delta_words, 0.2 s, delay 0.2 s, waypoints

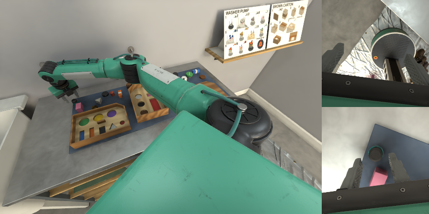R -523 502 490, -22 96 17, 61 0 79, 48. L -513 227 -57, 0 100 0, 64 0 76, 110. Base. Head -50 50. Camera 571, -1 77 64, 100 1 0

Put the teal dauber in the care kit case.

R left 3 down 14 away 2 tipaway 0 L right 1 tipaway 0 B500500500 E503500
